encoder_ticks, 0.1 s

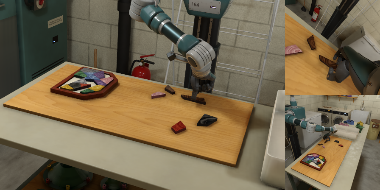R joints 80 -1 -103 60 -61 93 58, 453 108 28, 1 0 -100, -100 -3 -1, 18, tips 17 24 106, 17 70 107, 6 43 74, -10 40 66, -22 39 60. Torso joints 738. Base. Camera 1771 382 656, -85 -31 -43, -37 93 7
2956,2032,877,2729,1350,3107,2703,18,17,24,106,17,70,107,6,43,74,-10,40,66,-22,39,60,738,0,0,2048

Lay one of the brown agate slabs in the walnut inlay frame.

2954,2035,875,2732,1348,3104,2703,19,17,24,106,17,71,108,6,43,74,-10,40,66,-21,40,60,738,0,0,2048
